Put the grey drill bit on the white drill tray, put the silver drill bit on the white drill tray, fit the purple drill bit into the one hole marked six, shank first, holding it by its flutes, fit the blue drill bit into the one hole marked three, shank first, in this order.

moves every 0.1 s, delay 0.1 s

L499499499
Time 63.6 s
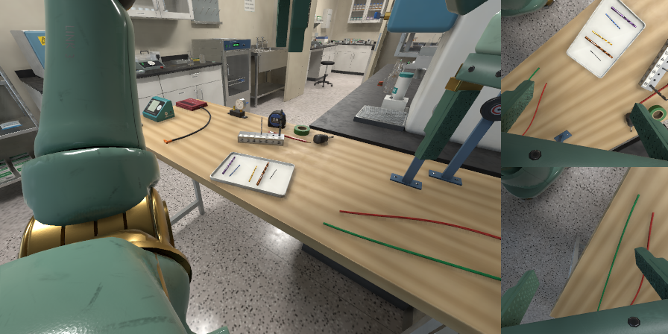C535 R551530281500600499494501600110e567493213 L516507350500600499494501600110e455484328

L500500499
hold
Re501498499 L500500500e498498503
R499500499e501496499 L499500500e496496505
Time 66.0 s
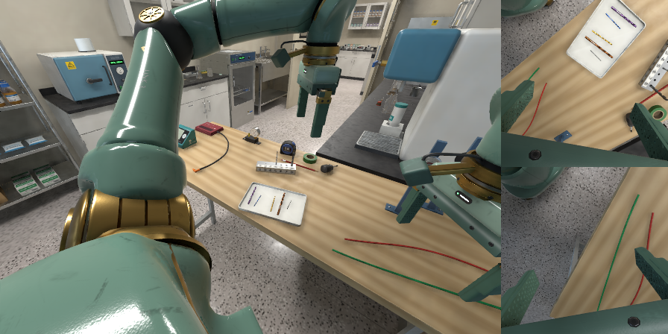C535 R569570291500600499494501600110e584516220 L533547359500600500494500600110e464504347

hold
hold
hold
hold
hold
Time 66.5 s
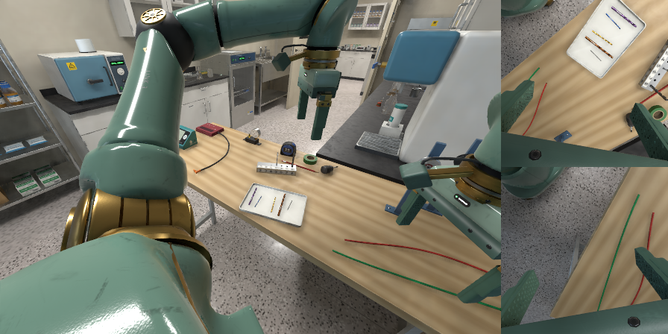C535 R569571291500600499494501600110e584516220 L534548359500600500494500600110e464504347

L500499500499501499500
L501500500499502498500
L502501501499503496500e495500501
L504502501498505493500e492501501
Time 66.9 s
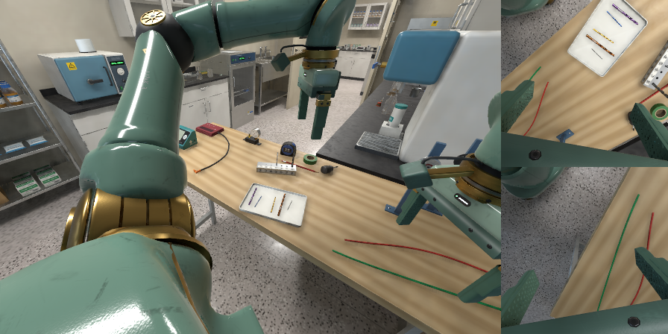C535 R569571291500600499494501600110e584516220 L534548359502600499496502600110e463505348

L506502501497507491500e491503501
L509503501496508489500e490505501
L512502501495508485500e487506501
L514501501495508482500e485508502
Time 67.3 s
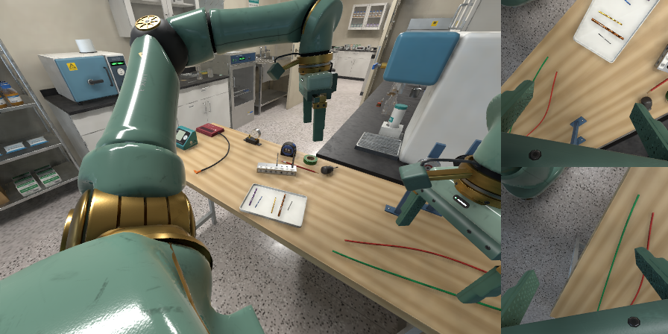C535 R570572291500600499494501600110e584516221 L538551360519598491509507599110e459507348

L516499500495508479500e484510502
L520497501495508477500e484512502
L523493502496506474500e483516503
L524488504496503471500e482517503
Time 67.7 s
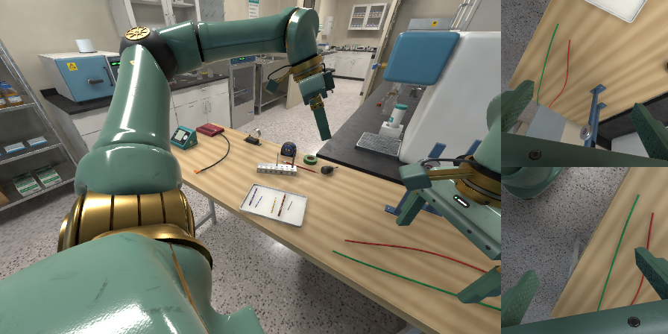C535 R570572291500600499494501600110e584516221 L546550361544588483522509597110e454510349

L524484507496501468500e482517502
L524479511496498467500e483519502
L522476517496494466500e484523503
L519474525496490466500e484523502
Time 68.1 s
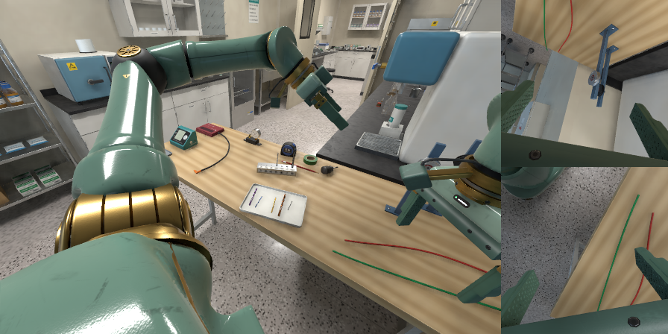C535 R570571291500600499494501600110e584516221 L556543364578559479524503597110e447517350

L514473533496485467500e486525502
L508476540496480470500e488526502
L502482546495477473500e490527502
L496491551494473476500e492529502
